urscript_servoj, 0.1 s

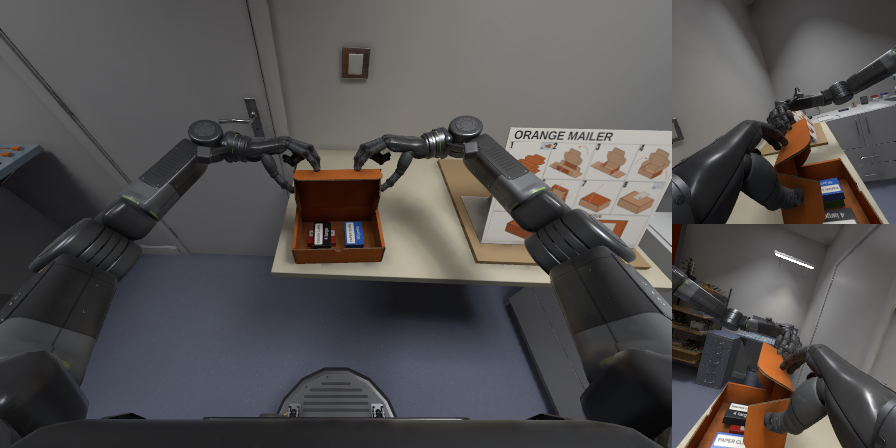R joints 67 31 -57 58 138 -78 -60, 525 -84 1083, -29 63 -71, 20 77 60, 67, tips 16 6 124, 23 87 126, 7 88 125, -10 40 66, -22 40 59. L joints 64 33 -55 65 136 -72 -56, 521 80 1082, -26 -65 -71, -26 76 -60, 67, tips 16 -6 125, 24 -87 125, 7 -88 125, -10 -40 66, -21 -39 60. Torso joints 357. Base. Camera 74 0 1445, 64 0 -77, 0 -100 0
servoj([1.1718, 0.5341, -0.9934, 1.0122, 2.4168, -1.3622, -1.0465]) # right
rq_move(78) # right
set_thumb([0.016, 0.006, 0.124]) # right
set_index([0.023, 0.087, 0.126]) # right
set_middle([0.007, 0.088, 0.125]) # right
set_ring([-0.010, 0.040, 0.066]) # right
set_little([-0.022, 0.040, 0.059]) # right
servoj([1.1203, 0.5743, -0.9556, 1.1267, 2.3810, -1.2606, -0.9809]) # left
rq_move(78) # left
set_thumb([0.016, -0.006, 0.125]) # left
set_index([0.024, -0.087, 0.125]) # left
set_middle([0.007, -0.088, 0.125]) # left
set_ring([-0.010, -0.040, 0.066]) # left
set_little([-0.021, -0.039, 0.060]) # left
set_torso([0.357])
set_base([0.000, 0.000, 0.0000])

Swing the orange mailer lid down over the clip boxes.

servoj([1.0951, 0.6186, -0.9633, 1.2083, 2.3814, -1.2567, -1.1387]) # right
rq_move(123) # right
set_thumb([0.015, 0.013, 0.124]) # right
set_index([0.023, 0.085, 0.126]) # right
set_middle([0.007, 0.081, 0.125]) # right
set_ring([-0.010, 0.040, 0.063]) # right
set_little([-0.022, 0.040, 0.056]) # right
servoj([1.0601, 0.6566, -0.9564, 1.3051, 2.3637, -1.1510, -1.0859]) # left
rq_move(85) # left
set_thumb([0.015, -0.008, 0.125]) # left
set_middle([0.007, -0.087, 0.125]) # left
